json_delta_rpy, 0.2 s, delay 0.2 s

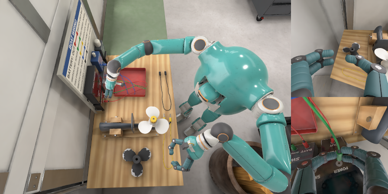R 644 -359 163, 42 4 -91, 48 83 26, 8, tips 0 -14 130, 12 10 131, -12 12 132. L 566 161 357, 77 -9 -63, -32 -92 -25, 25, tips 0 22 129, 12 -21 130, -12 -21 130. Base. Camera 663 127 1063, -21 -34 -92, -83 55 -1

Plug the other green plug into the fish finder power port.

{"right": {"position": {"x": 8.5, "y": -5.1, "z": -2.6}, "grip": 0.00}}
